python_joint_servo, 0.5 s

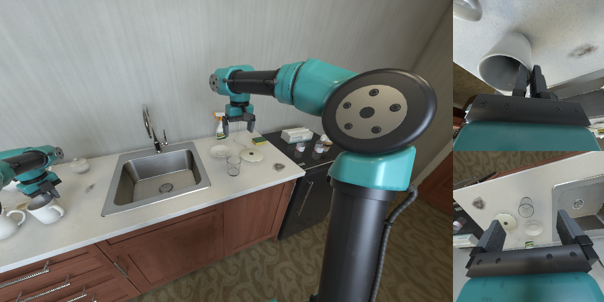R joints -17 18 85 -19 84 20, 571 -258 1245, 0 0 -100, 0 100 0, 94. L joints 13 43 64 -21 70 44, 705 519 1000, -1 0 -100, 77 -64 -1, 10. Camera 54 -29 1521, 79 -27 -55, -33 -94 0
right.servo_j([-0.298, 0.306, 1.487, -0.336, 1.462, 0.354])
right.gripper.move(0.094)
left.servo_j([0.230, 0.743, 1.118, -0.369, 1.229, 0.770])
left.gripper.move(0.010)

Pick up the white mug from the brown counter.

left.servo_j([0.201, 0.699, 1.133, -0.363, 1.264, 0.787])
left.gripper.move(0.000)
